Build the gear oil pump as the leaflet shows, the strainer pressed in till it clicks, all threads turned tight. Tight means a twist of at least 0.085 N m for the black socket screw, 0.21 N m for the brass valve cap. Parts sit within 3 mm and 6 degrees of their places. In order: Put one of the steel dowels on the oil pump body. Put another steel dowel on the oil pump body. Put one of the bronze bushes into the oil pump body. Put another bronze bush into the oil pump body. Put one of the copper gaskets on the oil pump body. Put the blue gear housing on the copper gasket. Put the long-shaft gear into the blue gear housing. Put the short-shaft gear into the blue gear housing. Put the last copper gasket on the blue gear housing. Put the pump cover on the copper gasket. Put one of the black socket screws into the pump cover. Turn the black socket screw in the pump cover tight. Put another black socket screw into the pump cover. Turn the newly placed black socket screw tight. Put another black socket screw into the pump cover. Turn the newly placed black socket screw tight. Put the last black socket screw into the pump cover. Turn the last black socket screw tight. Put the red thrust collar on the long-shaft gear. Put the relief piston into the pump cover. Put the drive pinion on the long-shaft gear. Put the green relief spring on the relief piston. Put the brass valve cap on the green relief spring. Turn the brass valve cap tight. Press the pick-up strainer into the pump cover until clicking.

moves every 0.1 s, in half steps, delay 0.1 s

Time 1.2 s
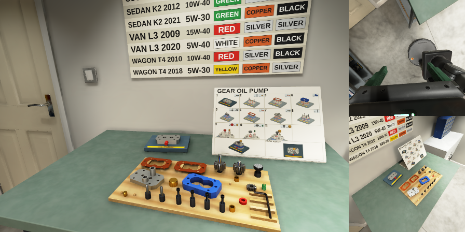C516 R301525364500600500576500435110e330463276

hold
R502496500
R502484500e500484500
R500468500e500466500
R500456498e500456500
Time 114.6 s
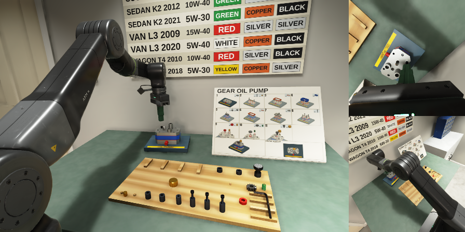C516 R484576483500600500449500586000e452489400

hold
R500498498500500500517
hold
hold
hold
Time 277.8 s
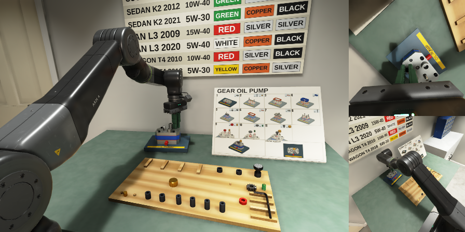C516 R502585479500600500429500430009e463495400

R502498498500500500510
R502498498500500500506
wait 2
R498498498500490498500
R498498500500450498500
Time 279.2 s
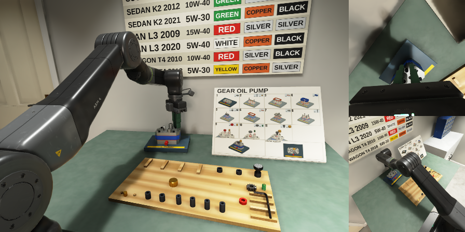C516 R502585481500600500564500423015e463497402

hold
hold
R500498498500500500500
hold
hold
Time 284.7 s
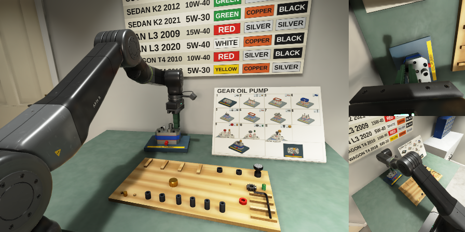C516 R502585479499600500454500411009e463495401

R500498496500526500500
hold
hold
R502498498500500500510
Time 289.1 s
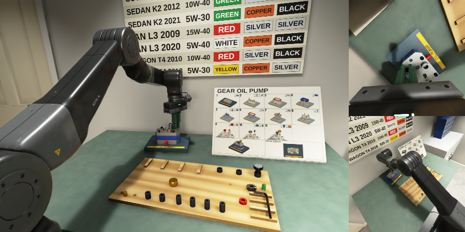C516 R502585479500600500428500430009e463495400

R500498498500498500506
hold
hold
hold
hold
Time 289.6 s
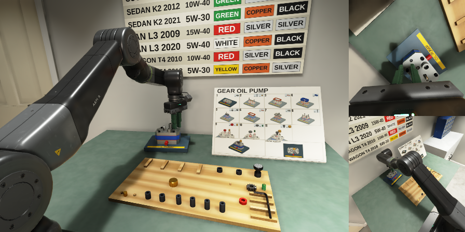C516 R502585479500600500429500430019e463495400

R500498498500492500500
R502498500500450500500
R502498502500406500500
R502498504500386500500
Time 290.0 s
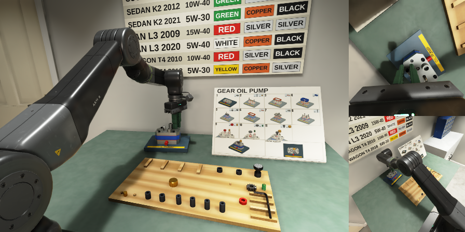C516 R502585479500600500441500419015e463495401

R499498506502380500500
R497500506502380500500
R498498504500380500500
R496498504500380500500
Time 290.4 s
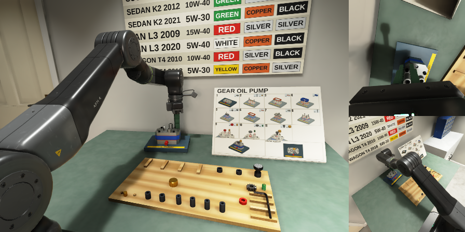C516 R502585480500600500524500403015e463497401

R496498504500388500500
R496498502500430500500
hold
hold
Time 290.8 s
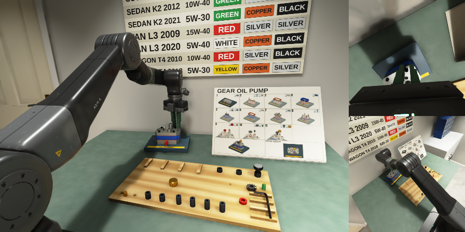C516 R501585481500600500584500445015e463498402

R500498498500500500500
hold
hold
R498498498500500500485
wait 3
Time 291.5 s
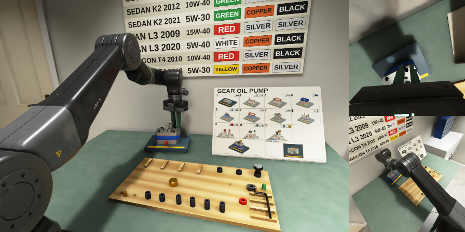C516 R501585481500600499584500446015e463498402

hold
hold
R502498496500508498500
R503498494500550498500
R505498492500594500500
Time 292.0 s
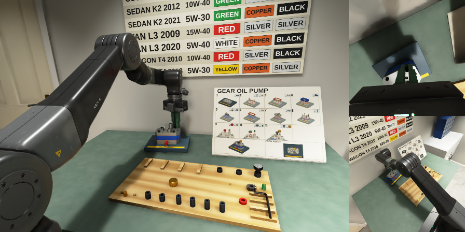C516 R501585482500600500583500445008e463498402

R505498490500616500500
R503498490500620500500
R501498490500622500500
R501498490498622500500
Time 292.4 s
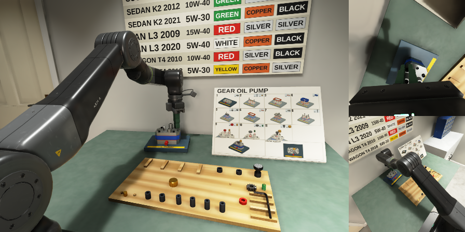C516 R502585480500600500520500402008e463497401

R499498490498620500500
R497498492500610498500
R499498494500570498500
R500498496500526500500
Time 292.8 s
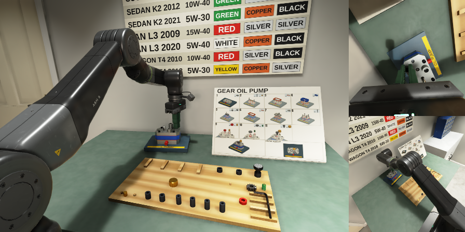C516 R502585479500600500437500422008e463495400

hold
hold
R500498498500498500510
R500498498500498500506
hold
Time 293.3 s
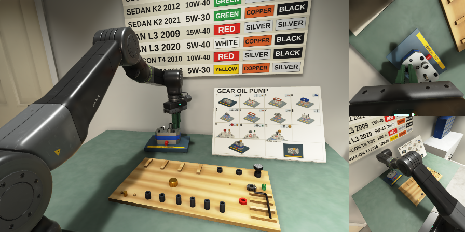C516 R502585479500600500429500430008e463495400

hold
R500500498500492500500
R500498500500450500500
R502498502500406500500
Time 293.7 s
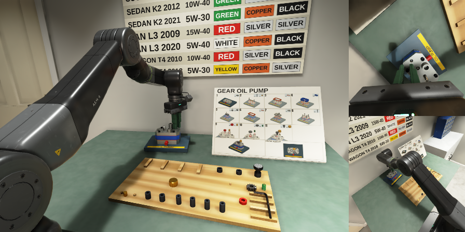C516 R502585479500600500434500425014e463495400

R502498504500386500500
R501498506500380500500
R497498506502380500500
R496498504502380500500
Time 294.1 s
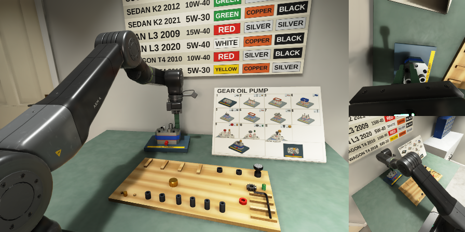C516 R502585480500600500513500401014e463497401

R496498504500380500500
R496498504500388500500
R496500502500430500500
hold
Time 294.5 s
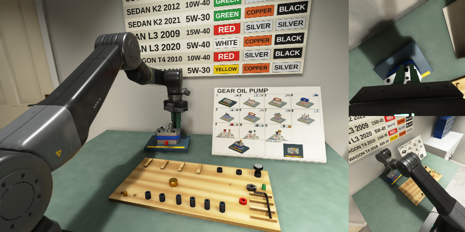C516 R502585481500600500582500443014e463498402

hold
R500498498500500500500
hold
hold
R500498498500500500486
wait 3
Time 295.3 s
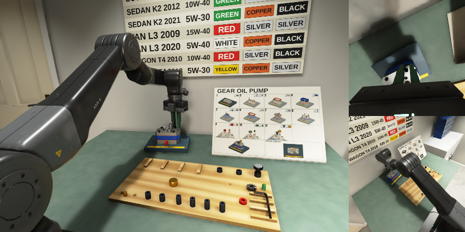C516 R502585481500600500584500446014e463498402

hold
hold
R500498496500508498500
R503498494500550498500
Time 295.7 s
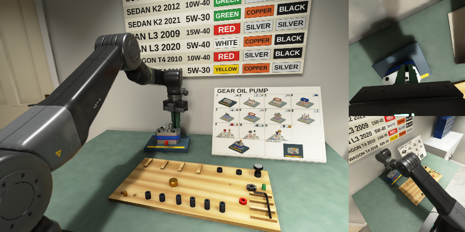C516 R501585482499600500584500446009e463498402

R505498492500596500500
R505498490500616500500
R503498488500620500500
R501498488500620500500
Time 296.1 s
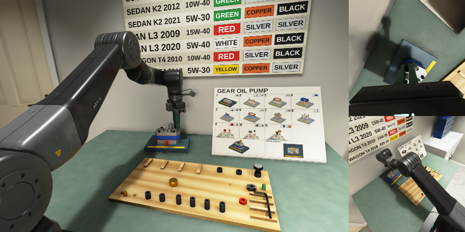C516 R502585481500600500530500405009e463497402

R499498490498620500500
R499498490498620500500
R497498492500612500500
R499498494500570500500
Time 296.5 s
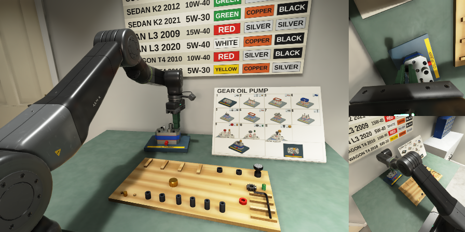C516 R502585479500600500445500416009e463495401

R500498496500526500500
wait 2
R500498498500498500510
R500498498500498500506
hold
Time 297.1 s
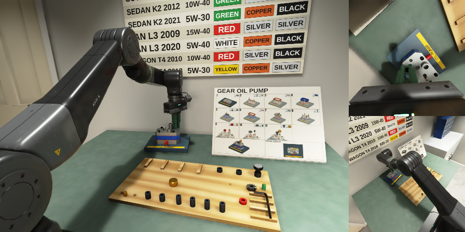C516 R502585479500600500429500430009e463495400

hold
R500498498500492500500
R500498500500450500500
R502498502500406500500
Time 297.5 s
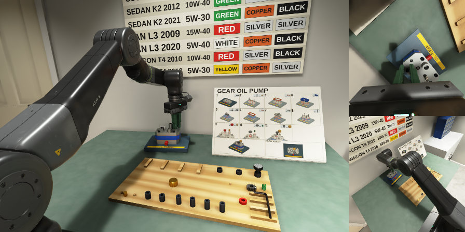C516 R502585479500600500431500428015e463495400

R502498504500384500500
R501498506502380500500
R497498506502380500500
R498498504500380500500
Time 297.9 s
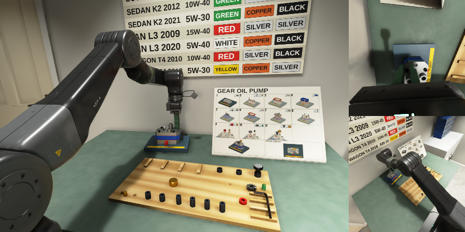C516 R502585480500600500502500400015e463496401

R496498504500380500500
R496498504500390500500
R496498502500430500500
hold
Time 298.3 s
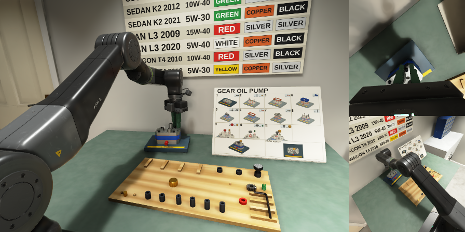C516 R502585481500600500578500437015e463498402

hold
hold
R498498498500500500485
hold
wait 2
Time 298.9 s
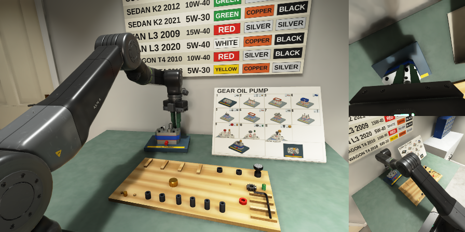C516 R501585481500600500584500446015e463498402

hold
hold
R503498494500528498500
R505498492500574498500
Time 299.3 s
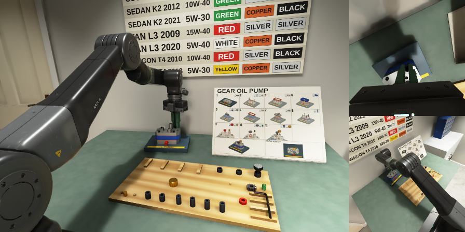C516 R501585482500600500583500444009e463498402

R505498490500608500500
R505498490500620500500
R503498490500620500500
R501498490500620500500
